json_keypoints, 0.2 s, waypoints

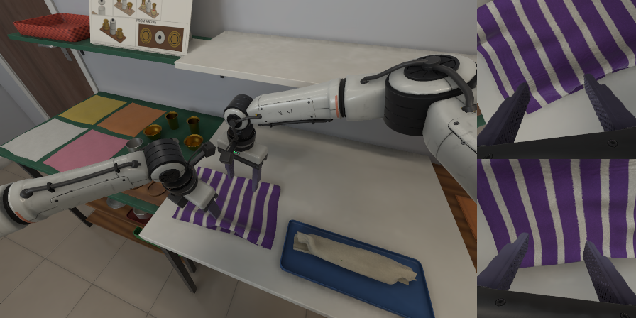R 545 -98 874, 5 -5 -100, 67 74 0, 78. L 476 27 874, 23 -16 -96, -69 -72 -5, 77. Base. Head -10 45. Camera 150 -14 1374, 70 -12 -71, -17 -99 0
{"right": {"points": [539.1, -92.1, 993.8, 512.6, -133.7, 874.0, 578.4, -61.4, 874.2]}, "left": {"points": [448.3, 46.8, 989.4, 442.4, -7.5, 872.0, 509.9, 62.2, 876.5]}, "base": [0.0, 0.0, 0.000], "head": [-0.173, 0.785]}

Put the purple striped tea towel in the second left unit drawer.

{"right": {"points": [555.1, -74.4, 994.3, 538.1, -119.8, 874.9, 587.5, -40.2, 874.4]}, "left": {"points": [430.3, 26.0, 988.0, 438.3, -31.6, 873.2, 489.1, 46.5, 875.3]}, "base": [0.0, 0.0, 0.001], "head": [-0.157, 0.792]}
